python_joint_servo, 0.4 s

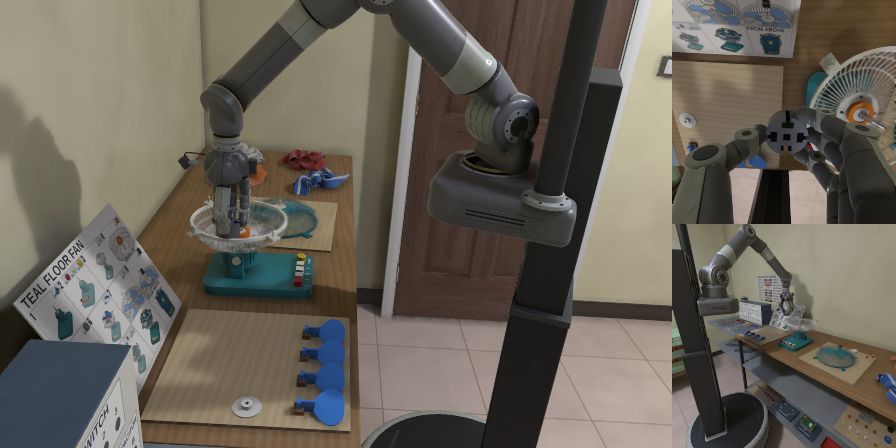R joints -41 43 -26 98 11 52 59, 596 215 244, 1 1 -100, 36 -93 0, 48, tips 0 -33 175, 30 24 176, 0 38 179, -30 24 177. Torso joints 909. Base. Camera -50 1240 805, 32 -85 -42, -93 -37 6
arm.servo_j([-0.714, 0.753, -0.447, 1.702, 0.200, 0.902, 1.028])
arm.gripper.move(0.048)
arm.move_thumb(0.000, -0.033, 0.175)
arm.move_index(0.030, 0.024, 0.176)
arm.move_middle(0.000, 0.038, 0.179)
arm.move_ring(-0.030, 0.024, 0.177)
torso.move(0.909)
base.move(0.000, 0.000, 0.000)

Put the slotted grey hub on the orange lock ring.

arm.servo_j([-0.518, 0.756, -0.446, 1.658, 0.154, 0.946, 0.820])
arm.gripper.move(0.033)
arm.move_thumb(0.000, -0.011, 0.168)
arm.move_index(0.030, 0.019, 0.175)
arm.move_middle(0.000, 0.014, 0.173)
arm.move_ring(-0.030, 0.018, 0.175)
